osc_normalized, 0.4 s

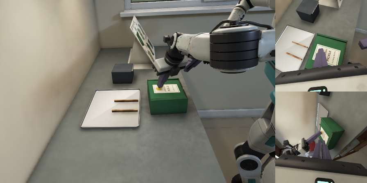R 436 -135 141, 61 70 -37, -41 -12 -91, 6. L 544 -42 95, 33 -38 -87, -76 -65 0, 0. Base. Camera 433 732 523, 23 -83 -51, -97 -24 -5

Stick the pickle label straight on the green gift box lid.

[0.079, -0.204, 0.074, 0.011, -0.001, 0.000, 0.06, -0.129, -0.038, -0.048, 0.000, 0.000, 0.000, 1.00, 0.000, 0.000, 0.000]
